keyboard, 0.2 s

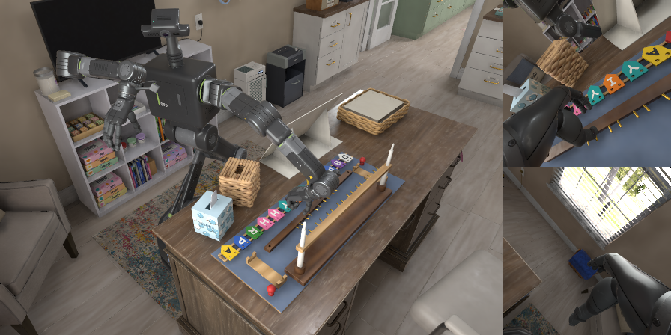R -436 689 1041, 0 100 0, -43 0 -90, 96, tips 15 -12 123, 21 106 124, 4 106 125, -13 107 122, -28 104 102. L 172 989 991, 0 100 -1, 75 0 -66, 35, tips 15 -22 124, 23 -72 125, 6 -73 125, -10 -41 65, -21 -39 60. Base. Camera 1838, -1 62 78, 100 1 0

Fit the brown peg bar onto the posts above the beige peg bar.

R> w1 L> w1 B -45 18 0.0
